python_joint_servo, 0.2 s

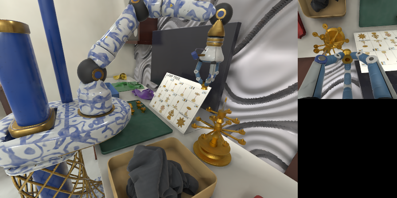R joints -15 38 -67 86 38 80 -110, 495 -212 1106, 2 4 -100, 56 83 4, 17, tips 0 -17 145, 14 9 146, -14 9 146. Torso joints 574. Base. Camera -2 -592 1255, 45 80 -39, 88 -48 4
arm.servo_j([-0.270, 0.667, -1.167, 1.504, 0.660, 1.395, -1.920])
arm.gripper.move(0.017)
arm.move_thumb(0.000, -0.017, 0.145)
arm.move_index(0.014, 0.009, 0.146)
arm.move_middle(-0.014, 0.009, 0.146)
torso.move(0.574)
base.move(0.000, 0.000, 0.000)

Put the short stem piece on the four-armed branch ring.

arm.servo_j([-0.061, 0.748, -1.105, 1.284, 0.704, 1.496, -1.954])
arm.gripper.move(0.003)
arm.move_thumb(0.001, -0.005, 0.140)
arm.move_index(-0.005, 0.001, 0.135)
arm.move_middle(0.004, -0.001, 0.134)
